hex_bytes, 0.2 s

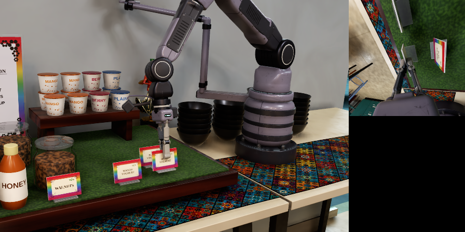R -9 330 942, 11 97 -21, -51 24 83, 1. Camera 1203, 1 25 97, 100 -4 0

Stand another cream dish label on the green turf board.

7EB812887800800800FFF
